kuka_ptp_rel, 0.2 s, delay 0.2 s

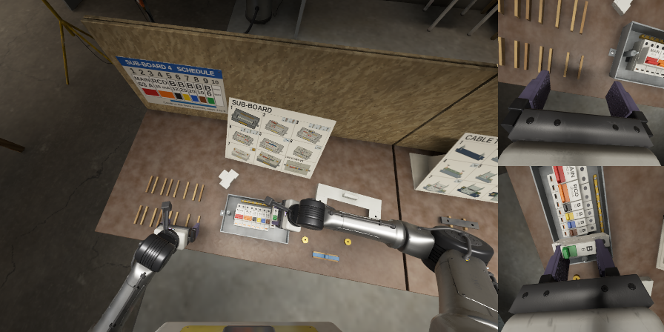R joints 31 46 -80 121 39 -58 -3, 304 -109 158, 9 39 -91, 98 -21 0, 45. L joints -29 27 -16 134 5 -74 23, 264 233 174, 42 -6 -90, -13 -99 0, 94. Torso joints 648. Base. Head 0 69. Camera 216 0 891, 36 0 -93, 0 -100 0

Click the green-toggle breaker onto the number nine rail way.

R: GRIP(29.6)
